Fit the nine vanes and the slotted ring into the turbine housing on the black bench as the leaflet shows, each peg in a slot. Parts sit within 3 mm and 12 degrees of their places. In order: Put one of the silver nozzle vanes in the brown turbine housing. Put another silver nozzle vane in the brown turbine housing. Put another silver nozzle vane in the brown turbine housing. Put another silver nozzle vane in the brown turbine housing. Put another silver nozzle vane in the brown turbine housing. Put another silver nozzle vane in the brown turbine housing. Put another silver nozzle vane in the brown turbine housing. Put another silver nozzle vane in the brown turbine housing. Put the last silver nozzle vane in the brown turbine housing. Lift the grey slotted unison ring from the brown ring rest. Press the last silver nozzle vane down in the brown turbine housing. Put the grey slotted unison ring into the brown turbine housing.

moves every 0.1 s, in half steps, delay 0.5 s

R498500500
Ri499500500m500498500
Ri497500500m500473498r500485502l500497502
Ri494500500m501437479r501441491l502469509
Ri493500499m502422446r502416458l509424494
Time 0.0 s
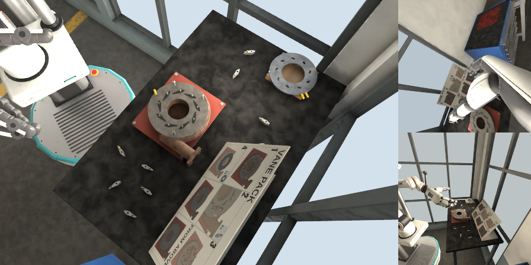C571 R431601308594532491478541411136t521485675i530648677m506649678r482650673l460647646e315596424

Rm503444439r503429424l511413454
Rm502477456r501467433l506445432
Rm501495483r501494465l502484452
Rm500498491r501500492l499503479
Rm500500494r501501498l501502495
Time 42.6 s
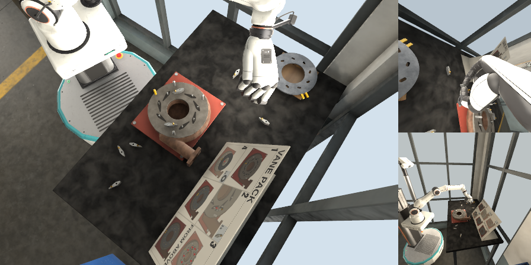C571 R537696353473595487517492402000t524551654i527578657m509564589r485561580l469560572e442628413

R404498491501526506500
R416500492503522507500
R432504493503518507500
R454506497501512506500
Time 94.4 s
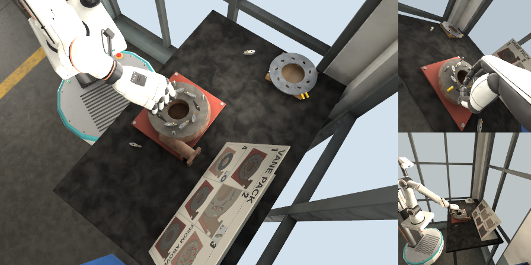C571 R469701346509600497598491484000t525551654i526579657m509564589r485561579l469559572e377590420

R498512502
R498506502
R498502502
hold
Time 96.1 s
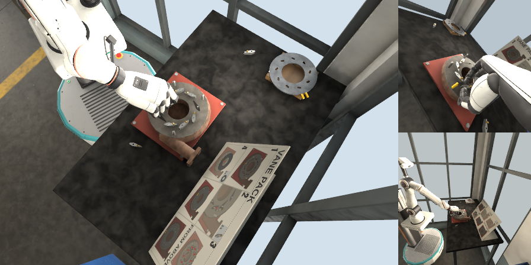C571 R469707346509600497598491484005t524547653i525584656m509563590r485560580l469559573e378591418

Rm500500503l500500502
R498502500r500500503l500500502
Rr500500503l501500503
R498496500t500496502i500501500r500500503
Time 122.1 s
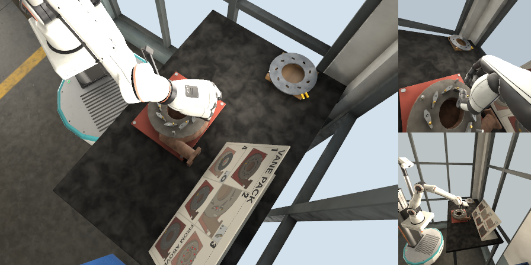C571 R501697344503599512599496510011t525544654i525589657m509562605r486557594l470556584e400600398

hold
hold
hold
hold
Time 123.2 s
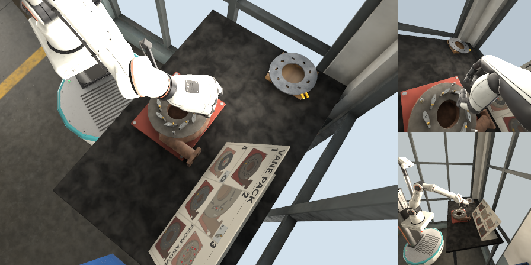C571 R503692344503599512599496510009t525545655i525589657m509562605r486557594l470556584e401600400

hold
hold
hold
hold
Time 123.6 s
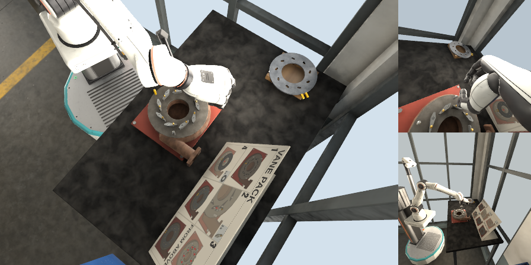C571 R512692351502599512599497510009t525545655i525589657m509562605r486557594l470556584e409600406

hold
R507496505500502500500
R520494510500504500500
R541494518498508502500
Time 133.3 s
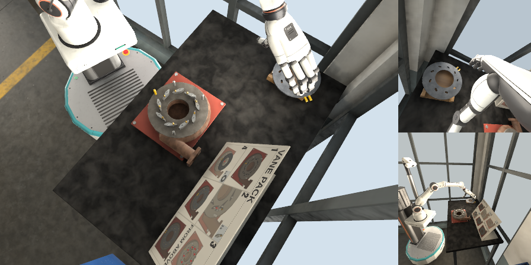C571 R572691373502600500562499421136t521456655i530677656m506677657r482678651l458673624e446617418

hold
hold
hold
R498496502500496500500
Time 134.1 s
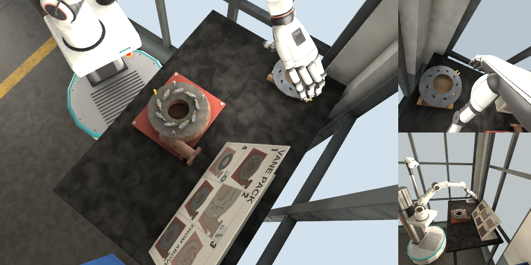C571 R575691370502600501562499421136t521456655i530677656m506677657r482678651l458673624e449617416

R511496506498470498500
R511498508500468498500
R511498508500466498500
R511498508500466498500
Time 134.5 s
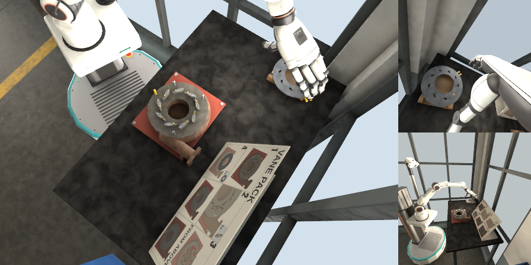C571 R577691371501600501570500429136t521456655i530677656m506677657r482678651l458673624e449617415

R511498506500468498500
R513500507500468498500
R513504509500468500500
R511506508500468500500
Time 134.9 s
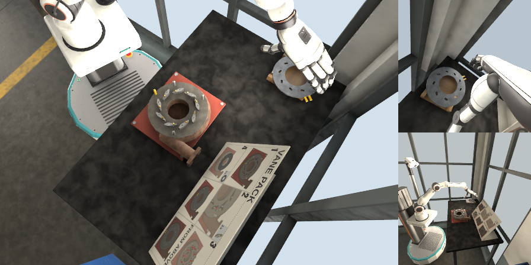C571 R580691373501600500586499449136t521456655i530677656m506677657r482678651l458673624e448617413

R511508508502468498500
R511510508502468498500
R511516508502468498500
R511522508502470500500
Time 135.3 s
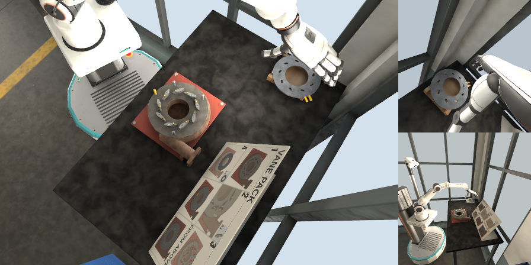C571 R583691375500600499596499473136t521456655i530677656m506677657r482678651l458673624e450621410

R509528506502472500500
R507534505502478498500
R504534503500486498500
R502526502
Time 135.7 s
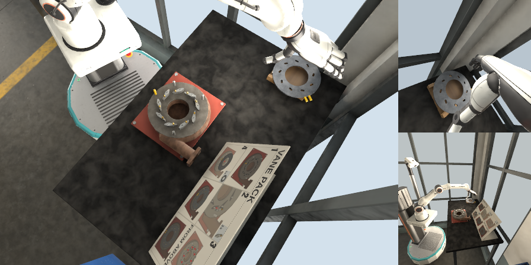C571 R586695377501600499600499501136t521456655i530677656m506677657r482678651l458673624e454627407

R500514502
R498502502502500500500
hold
hold
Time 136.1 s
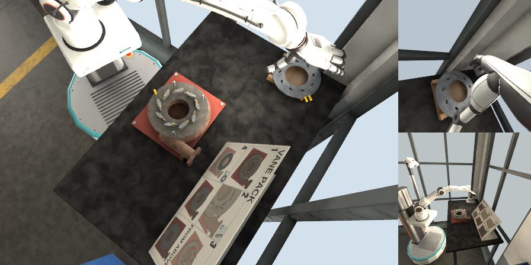C571 R588702378501600499599499516136t521456655i530677656m506677657r482678651l458673624e458634404

hold
hold
hold
hold
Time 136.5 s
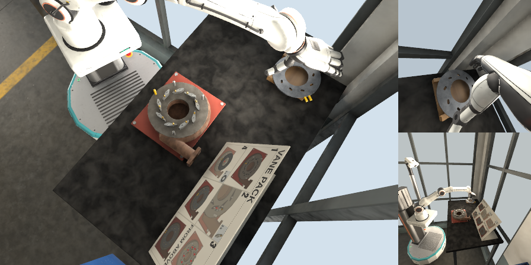C571 R588704378500600500599500516136t521456655i530677656m506677657r482678651l458673624e459636403

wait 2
R495504503500486500500t500503505i500496504m500496503r500496504l501497504
R493512503500474500500t500504504i500498501m500499500
R494520501500478500500t501509506i500495502m500497501
R496520501502486498500t500500502i500498502m500498502
R496520501502492500500t500503501i500498502m500498501
R496520501t500507503i500495503m500497501
R498518502t500497498i501500500m500500501
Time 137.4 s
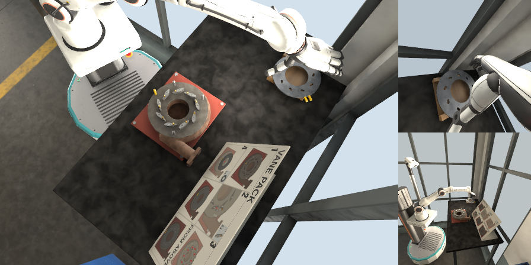C571 R588705379500600500597500523136t521458658i530675658m506675659r482676653l459671626e460639402

R498512502t500498499i500501500m500501500
R498506502t500501501i500499501m500500501
Rt500510506i499494503m500497501
Rt500508505
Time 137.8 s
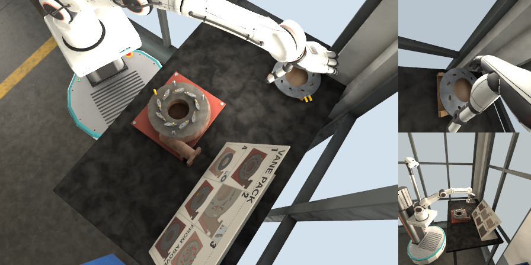C571 R588710379500600501594500533136t521463661i530671660m506673660r482674655l459670627e462642400

Rt500492497i500504498m500501500
Rt500488494
hold
R496498499t500501500i500499502m500498502r500497503l500499501
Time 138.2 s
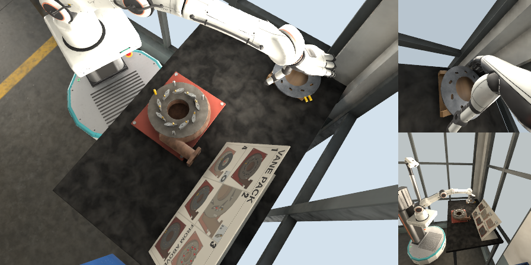C571 R588713379500600501594500533136t522466664i530669661m506672661r482674655l459670627e462643400

Rt500506502i500496504m500495504r500495504l501497503
Ri500495504m500495504r500495504
Rt500503501i500494504m500496504r500495504l501497503
Rt500500501i500495504m500496504r500496504l500497503
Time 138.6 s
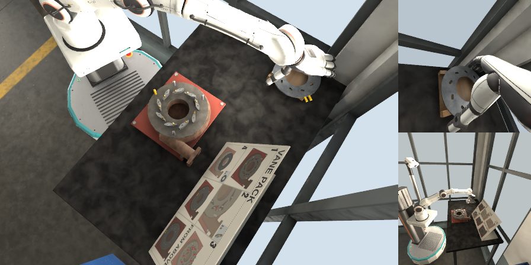C571 R588713379500600501594500533136t522460661i530672660m506673661r482674655l459670627e462643400

Rt500499500i500496504m500496504r500495504l500497503
Rt500493497i500496504m500495504r500495504l500496503
R498498502t500494496i500499500m500499500r500494504l500495504
Rt500502501i500496501m500498500l500493506
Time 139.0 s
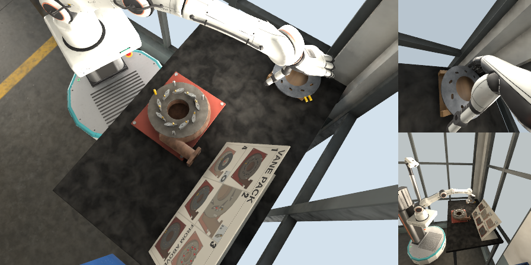C571 R588713379500600501594500533136t522464663i530668664m506668665r482669660l460667630e462643400

Rt500515507i500491502m500496500
Rt500524511i500486505m500492502
Rt500522509i500486505m500492502
Rt501521507i500484507m500490504r500498501l500498501
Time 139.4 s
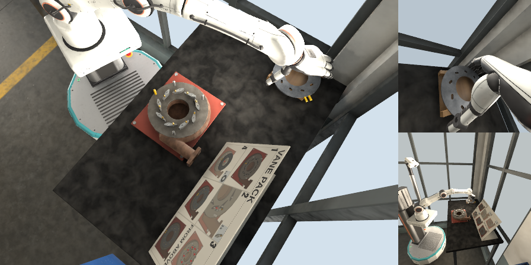C571 R588713379500600501594500533136t522461662i529664668m506664669r482663665l460662634e462643400

Rt501522506r500495503l500495503
Rt501523505i499482507m500489504r500494504l500495503
Rt500524506i499480507m500488504r500495504l500495503
Rr500496501
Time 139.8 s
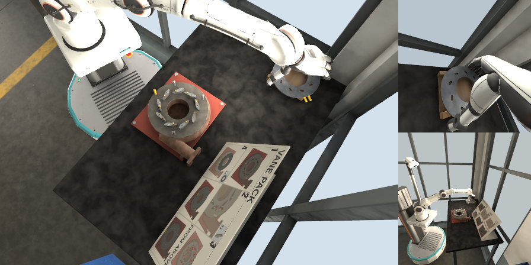C571 R588713379500600501594500533136t521471667i530659669m506661669r482660667l460656640e462643400

Rt498523506r500494502
hold
R496498501
R496490501
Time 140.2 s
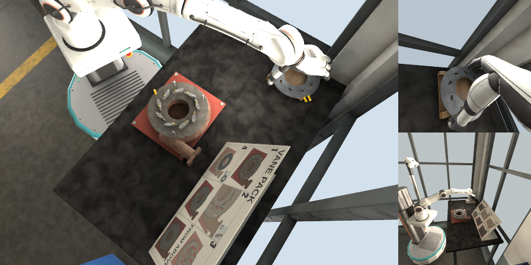C571 R588713379501600501594498533136t523474668i530660670m506660672r482656670l460651643e461642400

R496478501
R486460497500508500500t496521504i499478507r502493502
R477444493498516500500
R463440489498526500500
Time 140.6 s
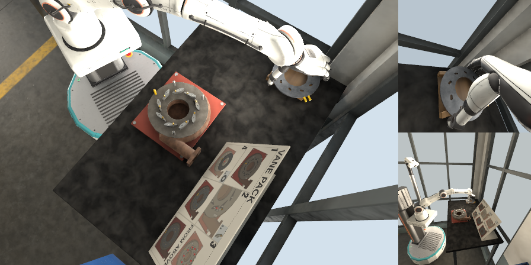C571 R588712379501600501594499533136t523474670i530660670m506660672r482656670l460649644e461642400

R452456486500532500500t494521504
R448468486500534500500
R448476486498532500500
R448478486498532502500
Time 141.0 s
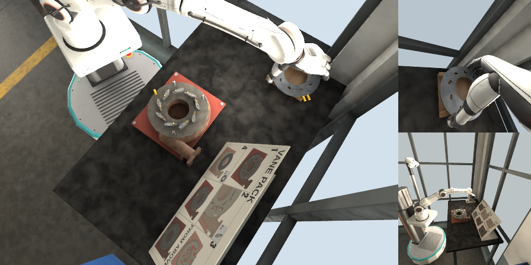C571 R585705377500600501597499525136t524475670i530661670m506661672r482656670l460649644e458636401

R448480484498532502500
R450482484498532502500
R450484486498532502500t494521504i499477507m501487502r502492502
R452484484498532502500
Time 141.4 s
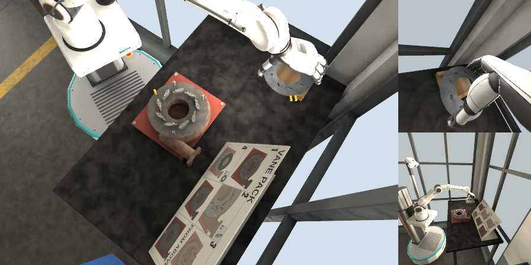C571 R574700374501600501600499499136t523475670i530661670m506661672r482656670l460649644e447618406

R450484484498532502500
R450486484498532502500
R450488486500532502500
R452488484499532504500
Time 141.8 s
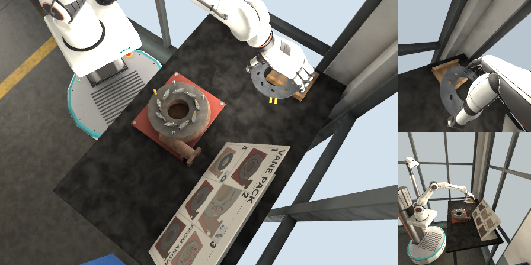C571 R563698370501600501596499473136t523475670i530661670m506661672r482656670l460649644e437609410

R450488484497532504500
R450490484497534504500
R450490484497534504500
R453490482497532504500
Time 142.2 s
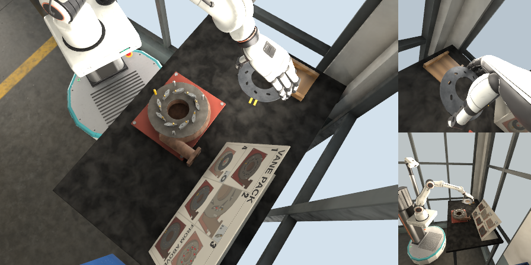C571 R554697367502600501587499452136t522475670i530661670m506661672r482656670l460649644e429602414

R451492482500532502500t494520504m500488502r502491502
R449492482500534502500
R449492482499534504500
R453492482497534504500
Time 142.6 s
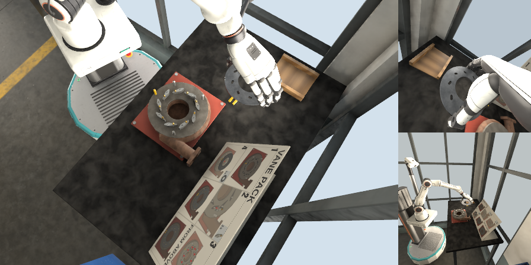C571 R543696363501600501572500430136t522475670i530661670m506661672r482656670l460649644e423599416

R451492482497534504500
R450492484499532504500
R449492482499534504500t496520504i498477507r502492502
R449494482499534504500
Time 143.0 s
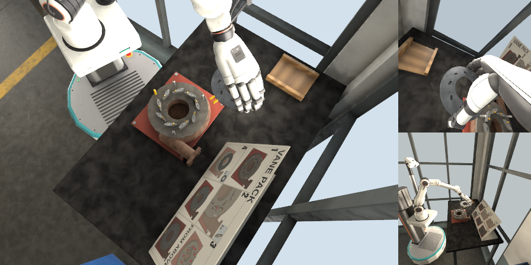C571 R532696359502600501551500414136t521474670i530660671m506661672r482656670l460649644e418597418

R451492482499534504500
R451492480500534502500
R451494480500534502500
R449494482499534504500
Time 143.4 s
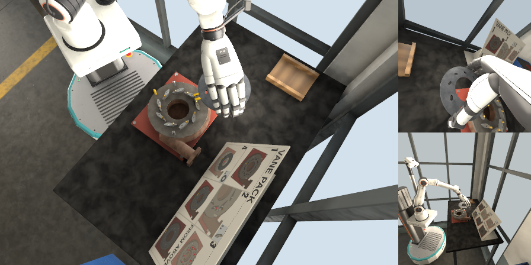C571 R520695354501600500524500403136t521474670i530660671m506661672r483656670l460649644e416595419

R449494482499534504500
R451496482499534504500t497519504r502491503
R451496482500534502500
R449496482500534502500
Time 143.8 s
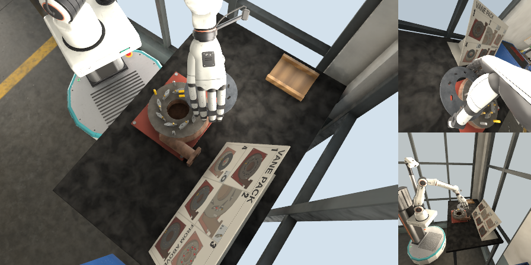C571 R511695351502600500501500400136t521474670i530660671m506661672r483656670l460649644e414595419

R449494482499534504500
R453494482499532504500r502490503
R456496483500530502500
R462498486500524502500
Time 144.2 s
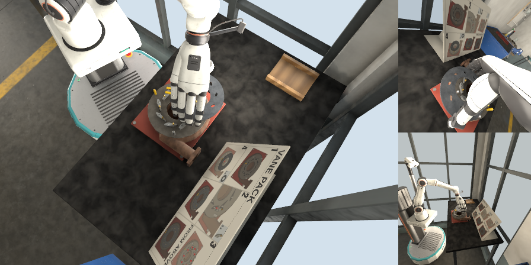C571 R500695347501600500475500403136t521474670i530660671m506661672r483656670l460649644e413595419

R471498490502518502500
R481496494502512502500
R490496498500506502500
R496494499
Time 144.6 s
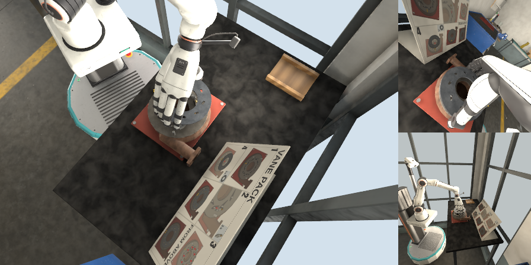C571 R490695343501600499452500412136t522474670i530660671m506661672r483656671l460649644e413595417

hold
hold
R496494501
Rt496519503i497476507r502489503
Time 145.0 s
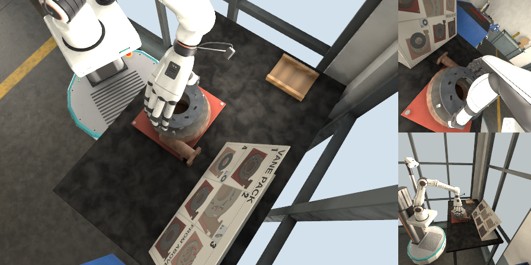C571 R486696342500600500443500418136t522474670i530660671m506660672r483655671l460649644e414595416

hold
hold
hold
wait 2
R498500498
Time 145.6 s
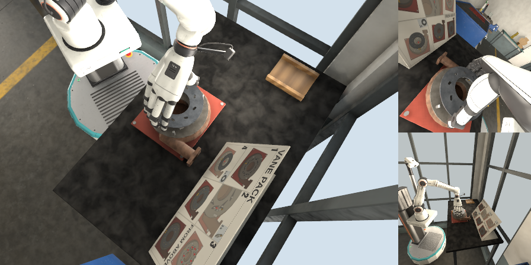C571 R486696342500600499443499418136t522474670i529660671m506661672r482655671l460649644e414595416

R499504496
R496508497500502500500
R496510499
R496510499t494518503i498475507m501489501r503488503
R498506500
R498504502
R498504502
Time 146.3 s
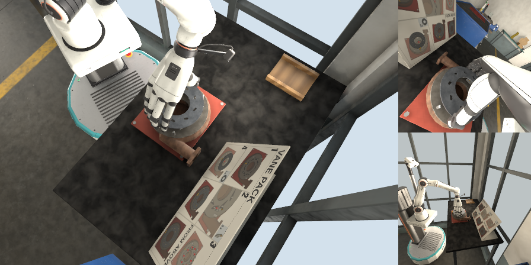C571 R486697341500600499443500418136t522474670i529660671m506661672r482655671l460649644e415596416

R496502501
R496504501
R496506501
R496506501
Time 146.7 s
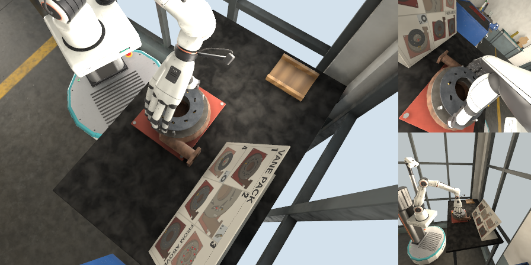C571 R486701341500600499442499418136t522474670i529660671m506660672r482655671l460649644e416596415

R496508501
R498510502
hold
hold
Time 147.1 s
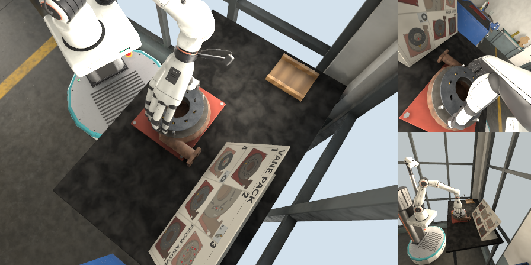C571 R486702341501600500443500418136t522474669i529660671m506660672r482655671l460649644e416596415

R498508500
R498508498
R500508500
R500508502
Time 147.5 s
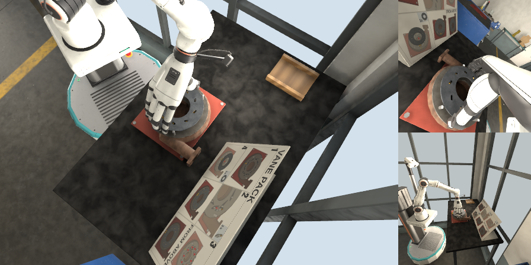C571 R486702341502600500443501418136t522474669i529660671m506660672r482655671l460649644e416596415

R499508504
R497508505
R495508505
R493508505
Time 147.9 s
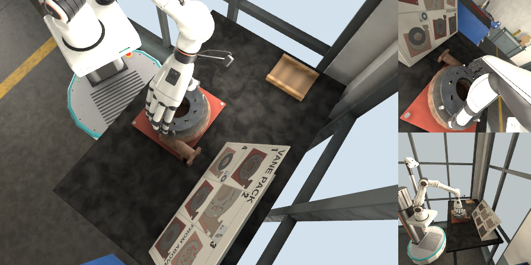C571 R486702341502600500442501418136t521474669i529660671m506660672r482655671l460649644e416597415

R491508502t495517503i499475508m500490502
R492508500
R494508499
R496508497
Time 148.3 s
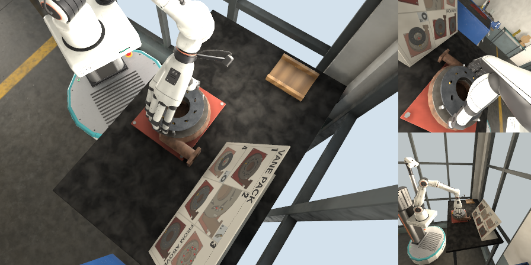C571 R486702341502600500443501418136t522474669i529660670m506660672r482655671l460649644e416596415

R498508498
R500508498
R500508500
R500508502
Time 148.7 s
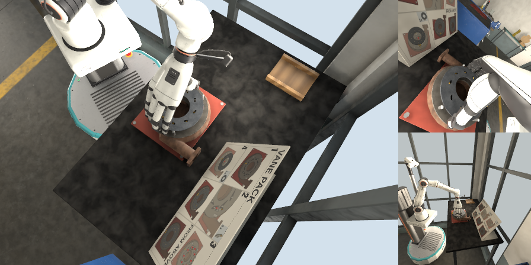C571 R486702341502600500443501418136t522473669i530660671m506660672r483655671l460649644e416596415

R499508504
R497508505
R495508503
R496508501
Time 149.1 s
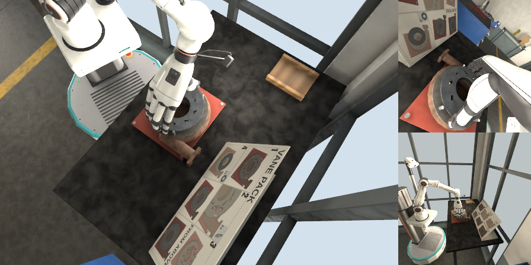C571 R486702341502600500442501418136t521474669i529660671m506660672r482655671l460649644e416597415

R496508501
hold
hold
R496504501
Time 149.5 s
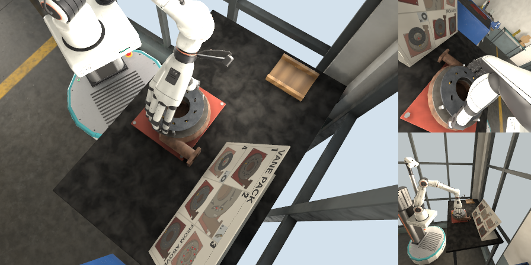C571 R486702341502600500442501418136t521474669i530660671m506660672r482655671l460649644e416596415

R496500501
R496494501
R498488502
R498480502
R498476500
R498474500
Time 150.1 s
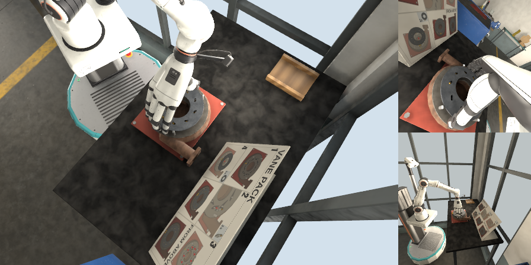C571 R486702341501600500442501418136t522474669i530660671m506660672r483655671l460649644e416596415

R498476500500500502500
hold
R498490502
R496494501
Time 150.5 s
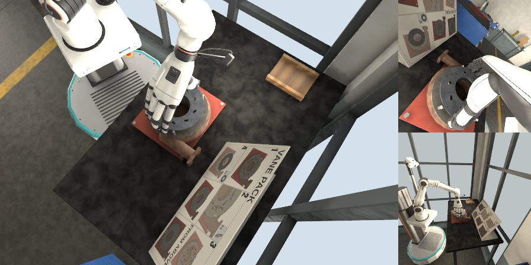C571 R486699341500600499442500418136t522474669i530660671m506660672r483655671l460649644e416596415

hold
hold
hold
R502488502500496500500
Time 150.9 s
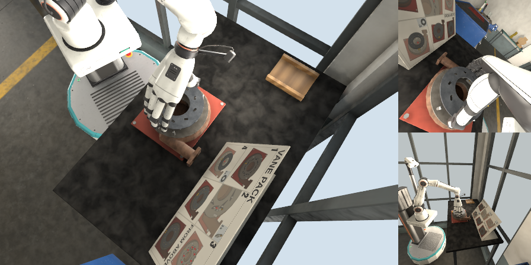C571 R486697341499600499442499418136t522474669i530660671m506660672r483655671l460649644e415596416

R509482504500492500500
R517480507500486500500
R526484511500480500500
R533486517500474500500
R539488518500470498500
R543490519500468498500
R541490518500468500500t496517503i498475507r502488503
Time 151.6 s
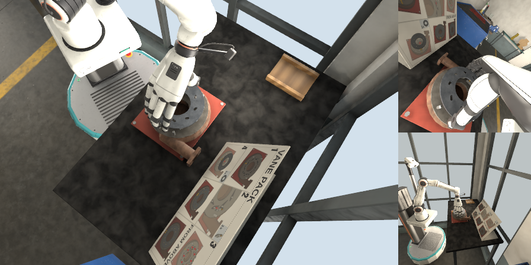C571 R487695341499600499446499416136t522474669i530660671m506660672r483655671l460649644e415596416

R543490519500468500500
R543492519500468498500
R544494517500468498500
R542494516500468498500
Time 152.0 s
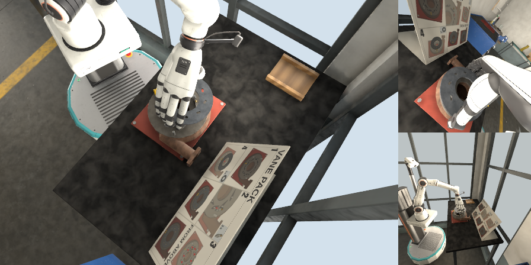C571 R496694345499600499465499406136t522474669i530660671m506660672r483655671l460649644e414595418

R541494518500468498500
R543494519500468498500
R543494519500468498500
R541494518501468496500
